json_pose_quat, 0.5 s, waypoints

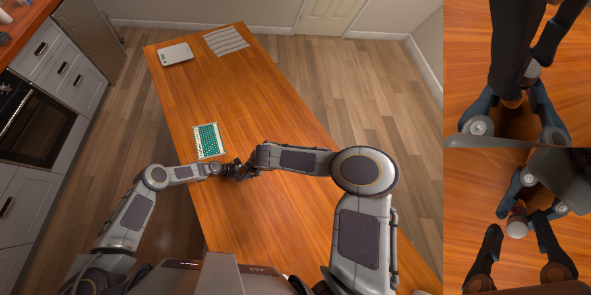R 369 -121 69, 0 0 -100, 56 83 0, 36. L 369 -121 30, 4 -96 -29, -100 -4 0, 22. Base. Camera 216 4 728, 36 2 -93, 6 -100 0
{"right": {"position": [0.369, -0.121, 0.069], "rotation": [0.000, -0.294, -0.956, 0.002], "gripper": 0.036}, "left": {"position": [0.369, -0.121, 0.030], "rotation": [0.413, 0.579, -0.556, 0.429], "gripper": 0.022}, "base": [0.000, 0.000, 0.000]}

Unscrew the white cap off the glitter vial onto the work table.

{"right": {"position": [0.369, -0.120, 0.069], "rotation": [0.000, -0.306, -0.952, 0.002], "gripper": 0.000}, "left": {"gripper": 0.012}}
